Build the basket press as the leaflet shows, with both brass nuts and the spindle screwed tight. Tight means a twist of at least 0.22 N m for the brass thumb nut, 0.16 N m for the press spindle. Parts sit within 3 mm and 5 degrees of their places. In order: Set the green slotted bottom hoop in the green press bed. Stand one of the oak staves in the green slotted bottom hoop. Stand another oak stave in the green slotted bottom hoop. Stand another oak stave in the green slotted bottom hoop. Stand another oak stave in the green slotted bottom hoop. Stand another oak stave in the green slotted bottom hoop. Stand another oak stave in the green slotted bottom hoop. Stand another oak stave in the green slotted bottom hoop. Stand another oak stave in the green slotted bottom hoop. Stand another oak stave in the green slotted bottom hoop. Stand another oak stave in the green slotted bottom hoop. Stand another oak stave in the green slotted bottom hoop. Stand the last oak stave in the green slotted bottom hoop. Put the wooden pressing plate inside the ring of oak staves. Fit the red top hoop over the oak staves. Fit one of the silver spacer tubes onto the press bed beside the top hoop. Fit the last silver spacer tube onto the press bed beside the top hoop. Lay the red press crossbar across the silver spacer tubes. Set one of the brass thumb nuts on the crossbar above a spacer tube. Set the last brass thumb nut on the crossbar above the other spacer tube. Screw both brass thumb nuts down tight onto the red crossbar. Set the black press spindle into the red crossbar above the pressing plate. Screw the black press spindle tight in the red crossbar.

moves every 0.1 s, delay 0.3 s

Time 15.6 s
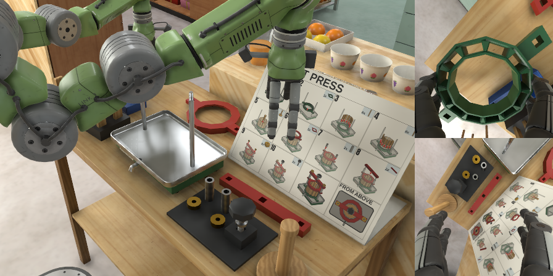C536 R535618435500600501511499599126t518426647i518574647m482574647r482426647e465583412 L449662584500600500496500400126t519581641i518420641m482420641r482580641e399608525

R499478499e502480501 L499477499e501478502
R499479499e502480501 L499477499e501478502
R499480499e502480501 L499478499e501478502
R499481499e502482501 L499480499e501479502
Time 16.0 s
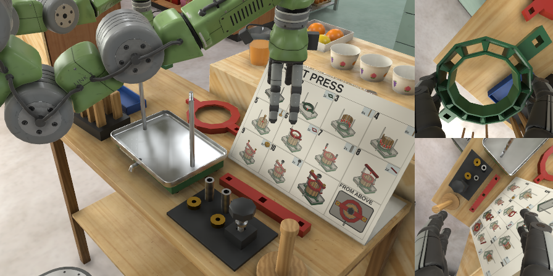C536 R535609435500600501511499599126t518426647i518574647m482574647r482426647e465574412 L449653584500600500495500400126t519581641i518420641m482420641r482580641e399599525

R499486499e502486501 L499484499e501481501
R499492498e502493501 L499490498e501488501
Re502497501 Lt498466508i501553507m501551507r501447507e501495502
R499499499 Li501553507m501551507r501447507
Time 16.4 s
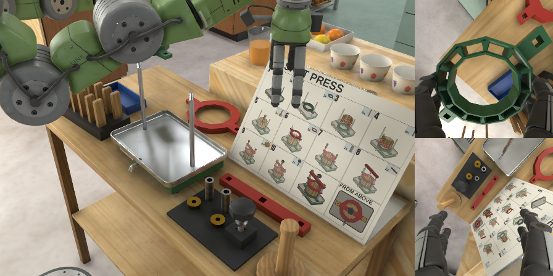C536 R535601435500600501511499599126t518426647i518574647m482574647r482426647e465565412 L449645584500600500495500400126t519581641i518420641m482420641r482580641e399590525

Li501553508m501551507r501447507
Li501553508m501551507r501447507
Li501553508m501550507r501447507
L502495493i501553508m501550508r501447508
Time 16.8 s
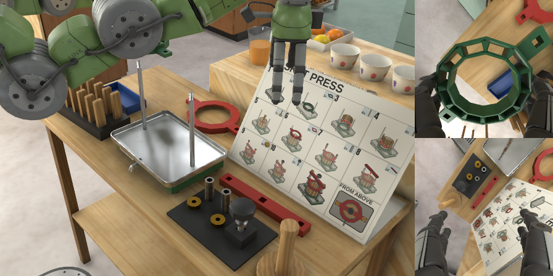C536 R535600435500600500511500599126t518426647i518574647m482574647r482426647e465563412 L449644584500600500495500400126t519581641i518420641m482420641r482580641e399587525

L506492484i501553508m501550508r501447508
L512489471500501500500i501553508m501550507r501447507
L517485461i501553508m501550507r501447507
L520483455i501553508m501550507r501447507
L521482453499501500500i501553508m501550508r501447508e506498479
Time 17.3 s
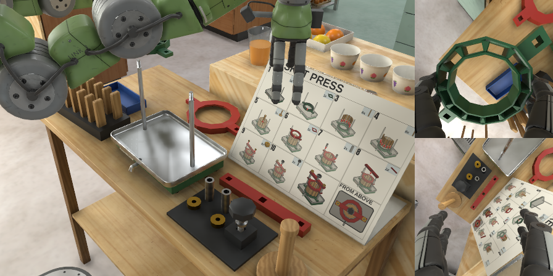C536 R535600435500600500511500599126t518426647i518574647m482574647r482426647e465563412 L450643581500600500495500400126t519581641i518419641m482420641r482580641e399588523

L521483453i501553508m502550508r502447508e507498480
L521483454i502553508m502550508r502447508
L521483454499501500500i502553508m502550508r502447508
L521483453i502553508m502550508r502447508
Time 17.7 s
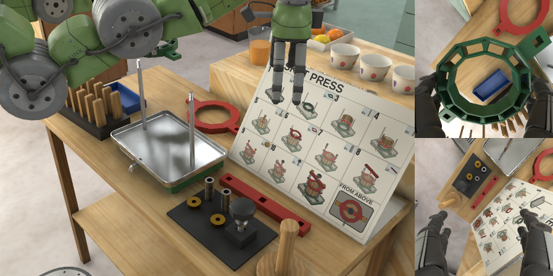C536 R535600435500600500511500599126t518426647i518574647m482574647r482426647e465563412 L458637563500600501494501400126t519581641i518419641m482420641r482580641e400588513

R498499499 L521483453i502553508m502550508r502447508
L521483454i502553508m502550508r502447508
L521483454499501500500i502553508m502550508r502447508
L520483454i502553508m502550508r502447508e513490484
